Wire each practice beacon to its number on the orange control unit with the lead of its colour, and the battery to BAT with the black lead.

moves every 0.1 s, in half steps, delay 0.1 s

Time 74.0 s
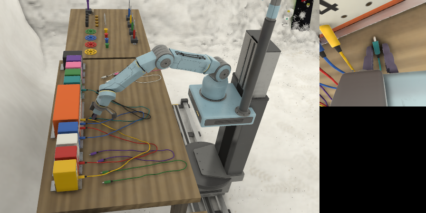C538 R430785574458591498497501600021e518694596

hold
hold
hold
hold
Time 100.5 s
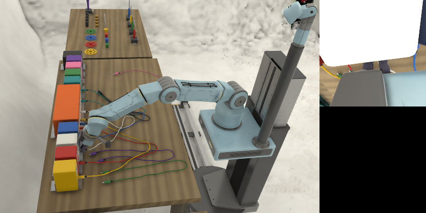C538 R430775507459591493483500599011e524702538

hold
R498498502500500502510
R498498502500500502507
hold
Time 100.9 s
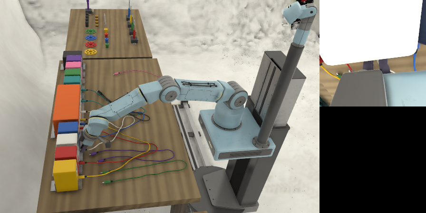C538 R430775507458591493483500599017e524702538

R500500502
R504490503
R512474502
R526456504500496500500
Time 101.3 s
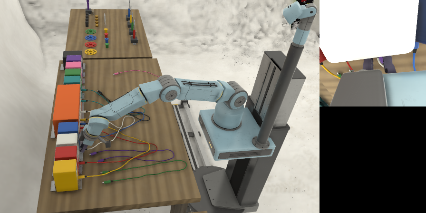C538 R431774507458590493483500599018e524701538

R541444509500490500503
R550454518500480500500
R553478523500470500500
R552498527500464498500
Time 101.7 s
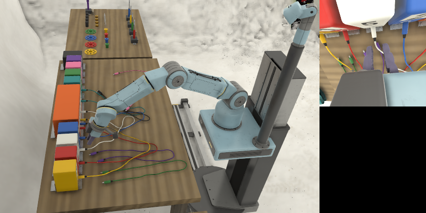C538 R441764511459590486469500595021e530682545

R551502524500464498500
R545500522500468500500
R532500515500476500500
R518502511500486500500
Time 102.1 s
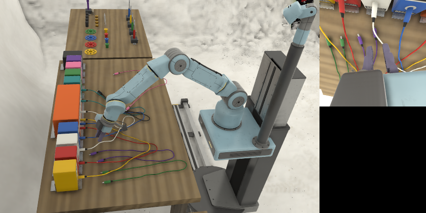C538 R451764516464590478448500585021e532674556

R507502505500494500500
hold
hold
R500500500
R496508497500502500500
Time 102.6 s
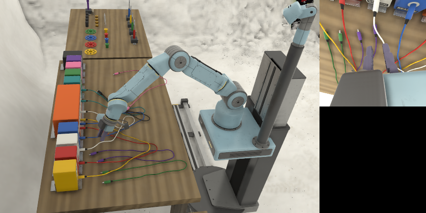C538 R452764516464590477446500584021e532673558

R489526492500504500500
R480548487500506498500
R471568481500508498500
R470574483500508500500
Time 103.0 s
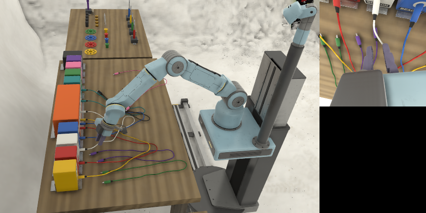C538 R447774514464591478449500586021e528682553

R476564484500508500500
R484542489500506500500
R491526492
R494516497
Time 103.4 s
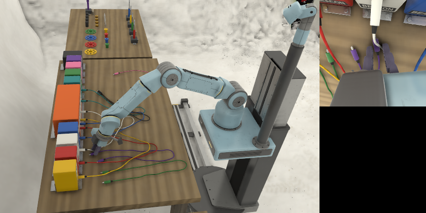C538 R444784511463591480453500588021e524691549

hold
R500508502500500500479
hold
hold
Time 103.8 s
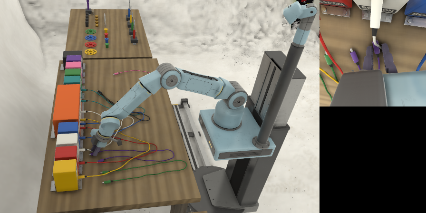C538 R443784511462590480453500588014e524691549

hold
hold
hold
hold
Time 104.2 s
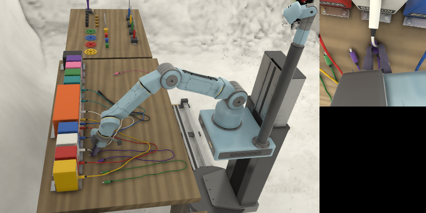C538 R443784511462590480453500588013e524691549

hold
hold
hold
hold
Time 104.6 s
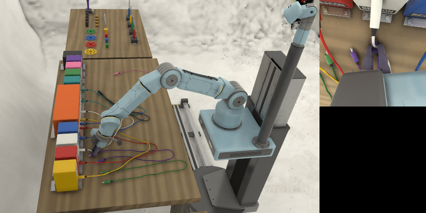C538 R443783511462590480452500588011e524691549

hold
R502512498
hold
R502512498500500498510
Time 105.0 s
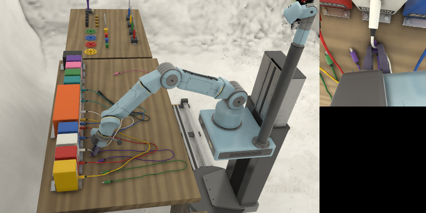C538 R443783511462590480453500588011e524691549

R502512498500500498509
hold
R500506500498500498500
R503498505
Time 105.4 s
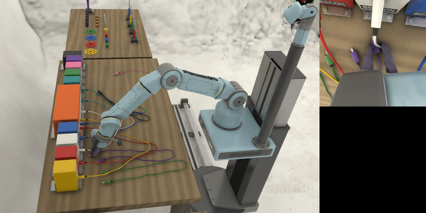C538 R443784511463590480453500588020e524691549

R511482508
R519458509
R527434510
R529434511
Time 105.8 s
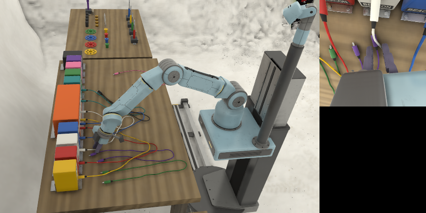C538 R447776513463591479453501588020e528683551

R525448510
R513468506
R506486503
R502498500
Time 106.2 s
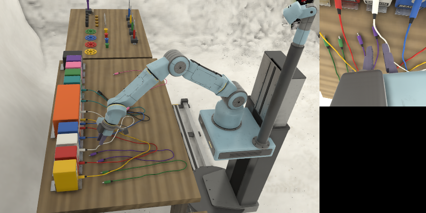C538 R451768514463591479453501588020e532676553

hold
hold
R506518501500494500500
R510540502502490500500
R508560501
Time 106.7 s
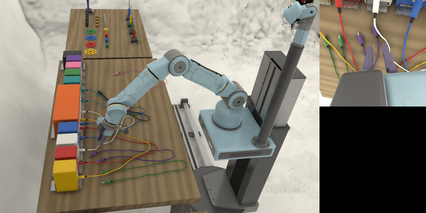C538 R452770514464591479450501587020e530677553

R504570499500498500500
R500560500
R496538501
R486516498
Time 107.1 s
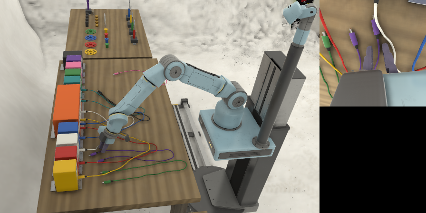C538 R452783514464591478449500586020e526684552

R477506494
R471502491
R472504485
R474502484
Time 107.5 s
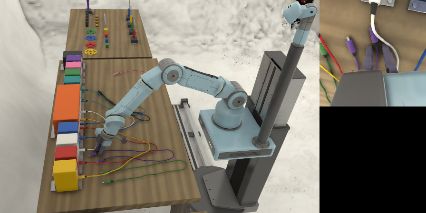C538 R447785513464591478449500586020e524689551

R476502486
R485504492
hold
R498502498
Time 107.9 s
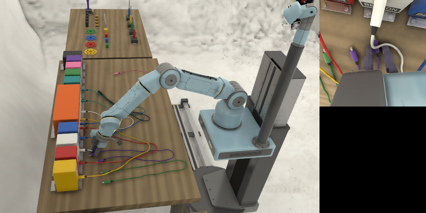C538 R444785511464591479449500586020e523692550

hold
R498502498500498502480
hold
hold
hold
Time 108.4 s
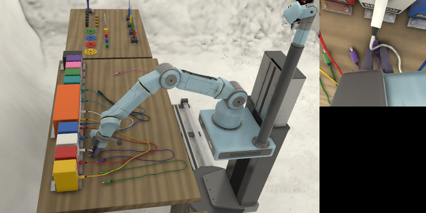C538 R444785510464591478448500585011e523692550

hold
hold
hold
hold
R511502506
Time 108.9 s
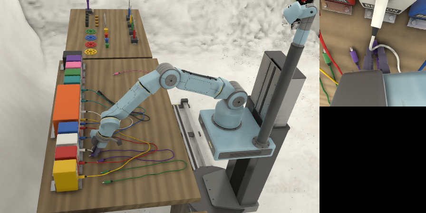C538 R444785510464591478448500585011e523692550

R524500514
R533500522
R535494524
R527470519
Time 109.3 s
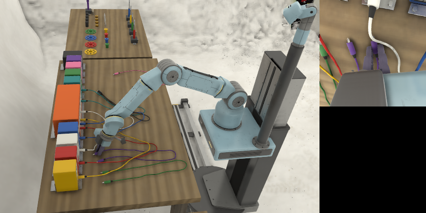C538 R450784514464590478448500585011e525686553

R518440511
R506420513500502498500
R496416522500504498500
R482432548500508500500
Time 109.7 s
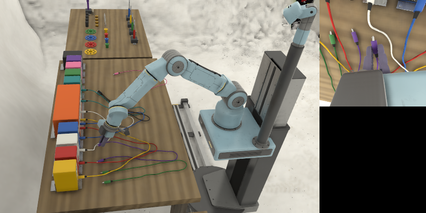C538 R452769518464591479449500586011e531675556

R470456574500512500500
R463478591500514500500
R462494595500514500500
R462500595500516500500
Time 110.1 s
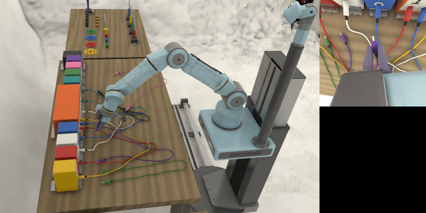C538 R444762536462591482458500591011e530673566

R462502597500516500500
R462500595500514500500
R462500599500516500500
R462500599500516500500
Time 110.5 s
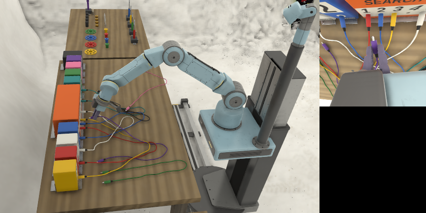C538 R436763558460591487470500595011e527677576

R462500595500516500500
R462498597500516500500
R465500592500514500500
R472500572500512502500
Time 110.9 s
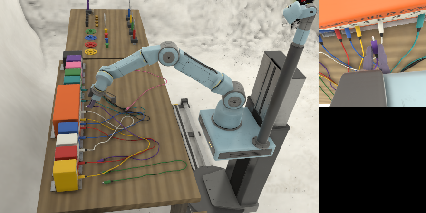C538 R427762579459591492481500598011e523683585

R482500546500508502500
R492498523
R497500508
hold
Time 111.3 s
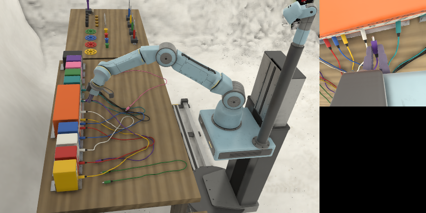C538 R425763585458590493484500599011e522686588

hold
R500518500500500498500
R498540500
R492556499500500498500
R488556498
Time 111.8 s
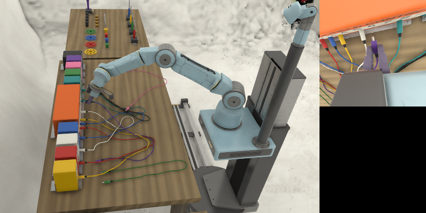C538 R425768585459591493484501599011e520691588

R482538497
R476516496
R476502496
R478502496
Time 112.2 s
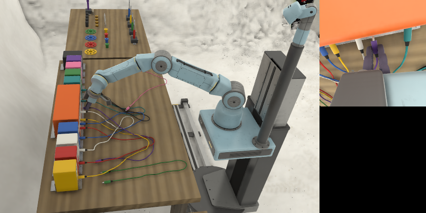C538 R421775585459591493484500599011e517697587

R476502496
R474502496502498500500
R480502497
hold
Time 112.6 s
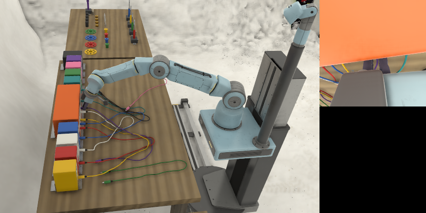C538 R418775584461592494484500599011e515704585

R494502499
R502502500
hold
R504500499
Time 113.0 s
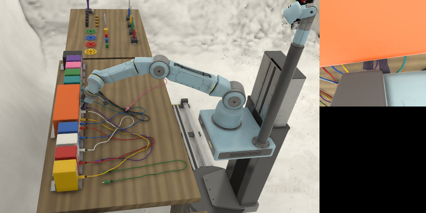C538 R418775584460591494484500599011e516701586

hold
hold
R504500501498500498510
R504500501498500498507
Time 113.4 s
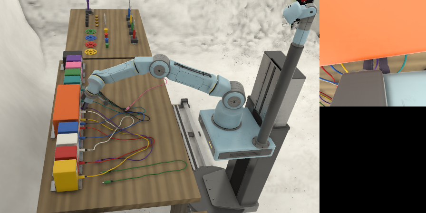C538 R418775584459591494484500599011e516701586

R502500500500500500500
hold
R502498500
R506482499
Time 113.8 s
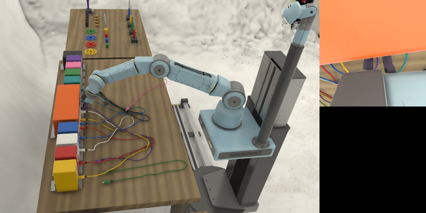C538 R418775584460591493484500599018e516701586

R515466496
R529450484500498500503
R540446468500496500500
R544462440500494500500
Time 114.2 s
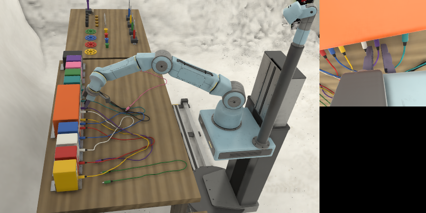C538 R422769583460591493483500599019e519693585

R544490418500492500500
R542502403500490500500
R542500405500490500500
R543500408500490500500
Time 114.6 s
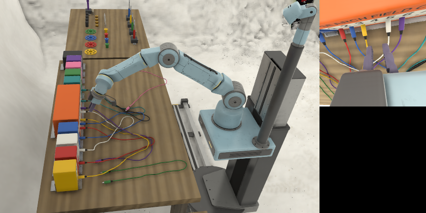C538 R432764564460591490477500597021e526679575

R544502406500488500500
R542500405500490500500
R542502403500490500500
R544500406500490500500
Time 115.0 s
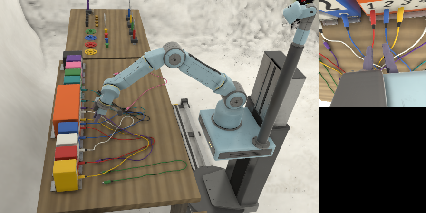C538 R441764546460591488470500595021e529675567

R543500408500490500500
R542500405498490500500
R542500405498490500500
R541502409500490500500
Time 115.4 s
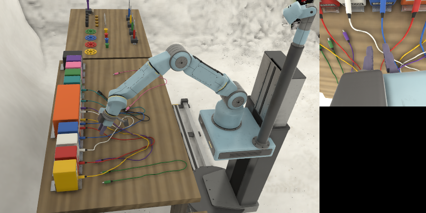C538 R451764522461591484462500592021e535671553

R541502411500490500500
R531500432500492500500
R522500455500494500500
R510500477
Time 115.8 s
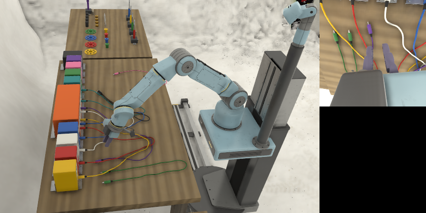C538 R459764505462591481456500590021e539671544

hold
hold
hold
R492518497
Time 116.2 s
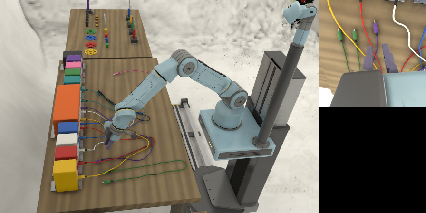C538 R460764504463591481455500589021e539671544

R483536493
R470560487
R464572486500502502500
R468568487
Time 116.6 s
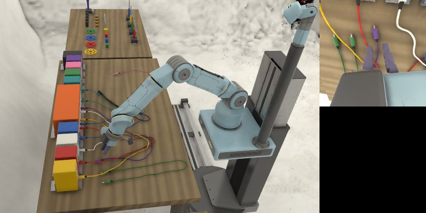C538 R454776501462591481456500590021e533681541

R476552488
R485532493
R492518497
R498508500498500500500
